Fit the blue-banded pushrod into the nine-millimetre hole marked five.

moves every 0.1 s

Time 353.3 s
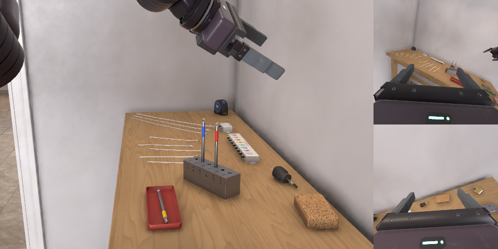C515 R537517417583550526507537407110e419455433 L361522482588507548548480415110e275570403

R500501499500500500484 L500501499
R498503503499498500500
R495507510498496501469
R491512519496493502500
R487517529493489503460
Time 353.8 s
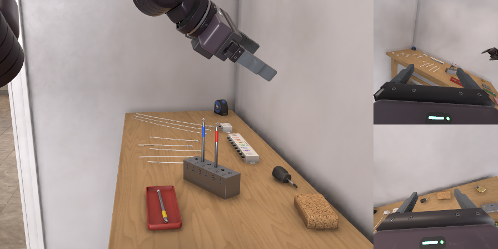C515 R534520424579553530514532406088e417456434 L361522482588507548548480415110e275570403

R484521535491487503468
R482522537491486503467e490521517
R482522538492485503500e492529523
R482522538492485504500e493537526
R487517527494489503500e496536523
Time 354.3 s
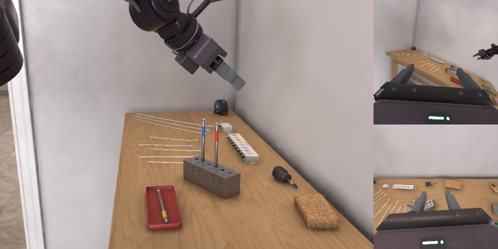C515 R524532445567563540537518409048e412470445 L361522482588507548548480415110e275570403

R494508510e501529517
R499502500500499500500e504524513
Re506524512
R501500499500500500485e507524511
R496506510498496501500e501522508
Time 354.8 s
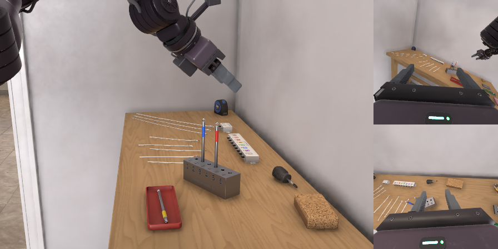C515 R523533446566564540539517409048e414485453 L361522482588507548548480415110e275570403

R488516526494490503500
R483521535492486503500
R481522537491486503500e490521503
R481522536491486503500e494527504
R482523536491485504500e498530505
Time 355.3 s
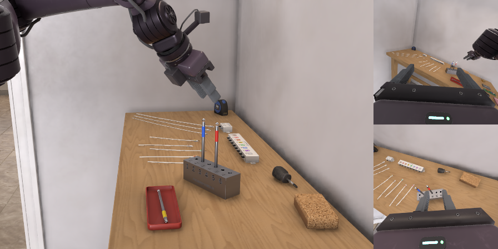C515 R514544466550575544561506421033e409497455 L361522482588507548548480415110e275570403

R482522536492485504500e499529504
R483521535492486503500e502524503
R486518528493489503500e502516502
R490512519496492502500
R494507510498495501500 L500500498
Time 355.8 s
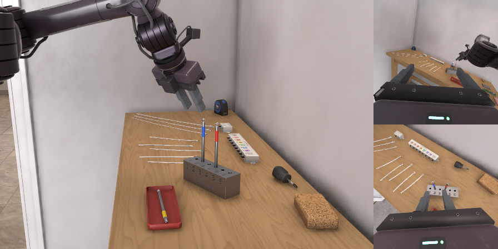C515 R506553482537582543576500435033e409508456 L361522482588507548548480415110e275570403

hold
hold
R500500499
hold
hold
R500501498
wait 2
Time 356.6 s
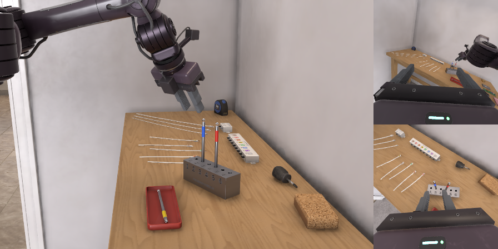C515 R506554482536583543576500435033e409508456 L361522482588507548548480415110e275570403

R501502500500500500497
R503507502e501495500
R506514505e501491500
R509522510e505491501
R511528513500500500495e507499502
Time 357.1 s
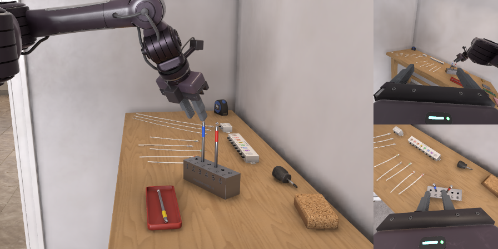C515 R508560485536583543576500436030e410506456 L361522482588507548548480415110e275570403

R510527512e508508503
R508522510e506509502
R507517507
R506513505
R503508503
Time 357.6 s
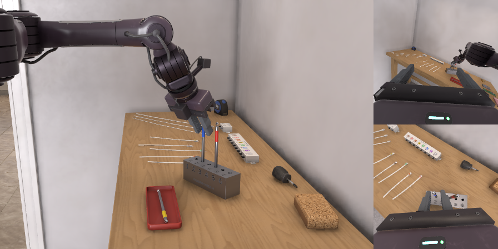C515 R513571491536583543576500436024e414510457 L361522482588507548548480415110e275570403

hold
hold
R500500498500500500476
hold
hold
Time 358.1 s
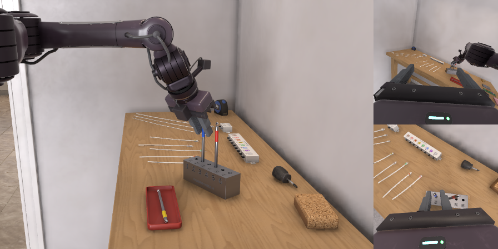C515 R513571491536583543576500436022e414510457 L361522482588507548548480415110e275570403

hold
hold
hold
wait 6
R501496498
R501491498
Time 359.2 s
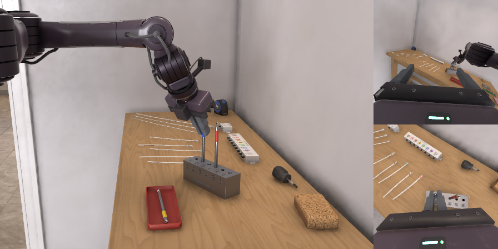C515 R513571491536583543577500436007e414510457 L361522482588507548548480415110e275570403

R501485498
R501480498
R500476498
R501475497
R502478489e502485499
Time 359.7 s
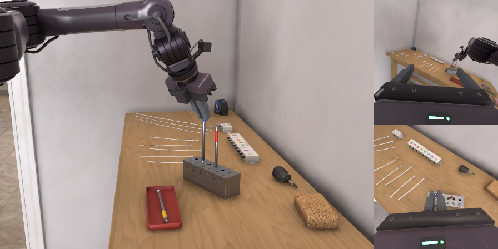C515 R513560490536583543576500435007e415504457 L361522482588507548548480415110e275570403

R502484480e502475497
R504491471e505470496
R507499468e511471496
R515505476e518479498
R521507486e524489500
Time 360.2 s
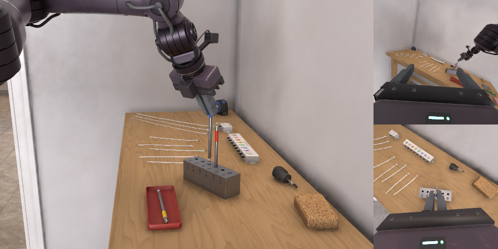C515 R517556477536583543576500436007e420491456 L361522482588507548548480415110e275570403

R521507495e522497501
R518506498
R510504499
hold
hold
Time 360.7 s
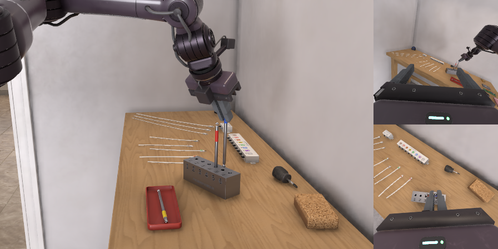C515 R525558476536583543577500436007e428490456 L362522482588507548548480415110e275570403

hold
hold
R500500499
hold
hold
R499500499
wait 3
R498502500
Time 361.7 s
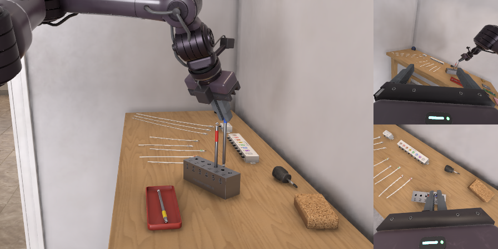C515 R525558476536583543576500435007e428490456 L361522482588507548548480415110e275570403

R497505500
R498507499
R500509499
R500513499
R500515499
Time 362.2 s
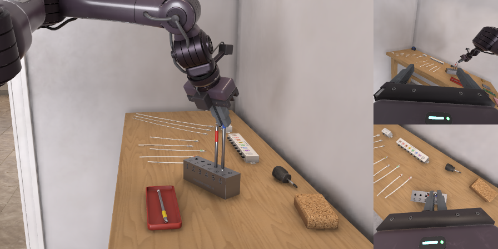C515 R524562476536583543576500436007e427493457 L361522482588507548548480415110e275570403

R500516499
R500515499
R499514498
R499511498
R499508499
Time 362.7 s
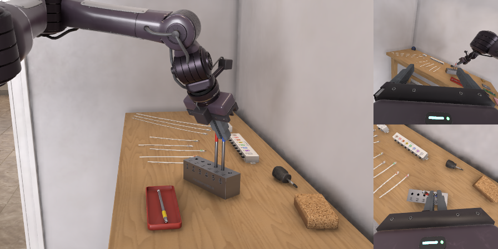C515 R524570476536583543576500436007e428497458 L361522482588507548548480415110e275570403

R500506499
hold
hold
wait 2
R499502499500500500510
R499502499500500500507
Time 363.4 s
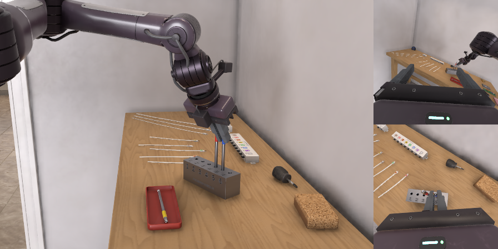C515 R524571476536583543576500436007e428497458 L361522482588507548548480415110e275570403

hold
hold
hold
hold
R499496497
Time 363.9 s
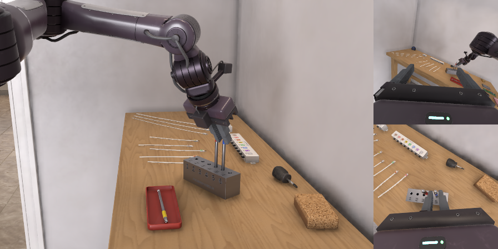C515 R524572476536583543576500436014e428498458 L361522482588507548548480415110e275570403

R496490494
R491481489
R487473485
R485467482500500500536e488476493
R484464481e487464488
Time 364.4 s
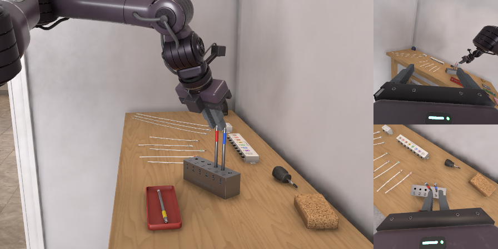C515 R520562471536583543576500436014e423490456 L361522482588507548548480415110e275570403

R486468482e489467487
R490477486e491478490
R494488492e496485492
R498496497
R500500499
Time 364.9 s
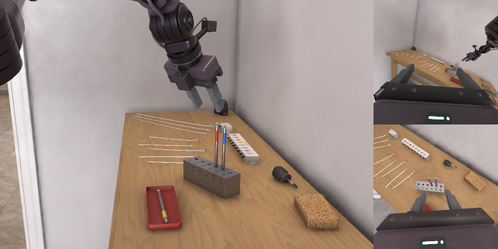C515 R514549464536583543576500436050e419479451 L361522482588507548548480415110e275570403

hold
hold
hold
hold
hold
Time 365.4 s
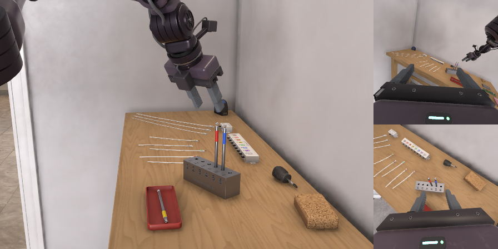C515 R514549464536583543576500436050e419479451 L361522482588507548548480415110e275570403

hold
hold
hold
hold
hold
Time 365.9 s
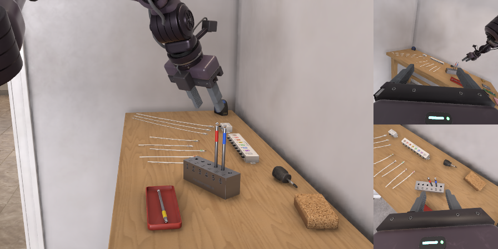C515 R514549464536583543576500436050e419479451 L361522482588507548548480415110e275570403

done
